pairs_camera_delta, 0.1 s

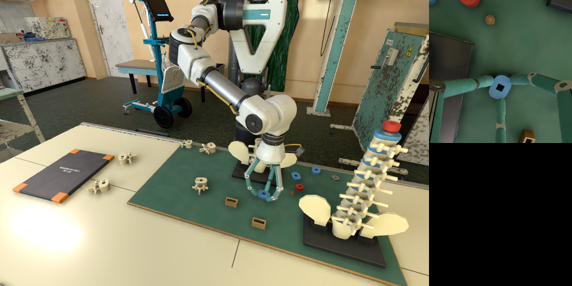R 165 166 695, 1 85 52, -57 43 -70, 31, tips 0 -18 199, 19 12 199, -22 13 199. Base. Camera 1253, -1 -86 -52

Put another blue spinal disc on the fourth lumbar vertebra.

position x=-1 y=-27 z=-19 rotation rx=+0.0 ry=+0.0 rz=-0.1 grip=-15 thumb thumb_x=+0 thumb_y=+12 thumb_z=-3 index index_x=-14 index_y=-10 index_z=-5 middle middle_x=+15 middle_y=-9 middle_z=-5 | base forward=+0 left=+0 turn_left=+0.0
